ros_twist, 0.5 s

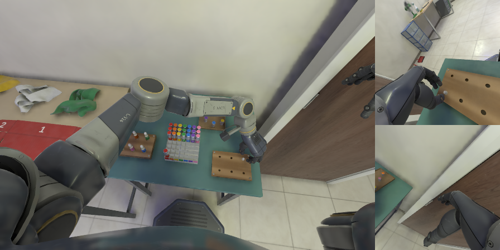R 452 -421 1210, 0 0 -100, 100 0 0, 96, tips 15 -12 123, 21 106 124, 4 106 125, -13 107 122, -28 104 102. L 364 -206 916, 0 0 -100, 64 77 0, 20, tips 15 -29 124, 24 -64 125, 6 -64 125, -10 -40 66, -21 -39 60. Base. Head 7 59. Camera 101 5 1555, 51 6 -86, 12 -99 0

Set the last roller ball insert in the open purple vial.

right_twist: {linear: {x: 0.000, y: 0.000, z: 0.000}, angular: {x: 0.00, y: 0.00, z: 0.00}}
right_gripper: {position: 0.096}
right_thumb: {thumb_x: 0.000, thumb_y: 0.000, thumb_z: 0.000}
right_index: {index_x: 0.000, index_y: 0.000, index_z: 0.000}
right_middle: {middle_x: 0.000, middle_y: 0.000, middle_z: 0.000}
right_ring: {ring_x: 0.000, ring_y: 0.000, ring_z: 0.000}
right_little: {little_x: 0.000, little_y: 0.000, little_z: 0.000}
left_twist: {linear: {x: 0.000, y: 0.002, z: -0.053}, angular: {x: 0.00, y: 0.00, z: 0.00}}
left_gripper: {position: 0.020}
left_thumb: {thumb_x: 0.000, thumb_y: 0.000, thumb_z: 0.000}
left_index: {index_x: 0.000, index_y: 0.000, index_z: 0.000}
left_middle: {middle_x: 0.000, middle_y: 0.000, middle_z: 0.000}
left_ring: {ring_x: 0.000, ring_y: 0.000, ring_z: 0.000}
left_little: {little_x: 0.000, little_y: 0.000, little_z: 0.000}
cmd_vel: {linear: {x: 0.000, y: 0.000}, angular: {z: 0.000}}
head: {pan: 0.00, tilt: 0.00}
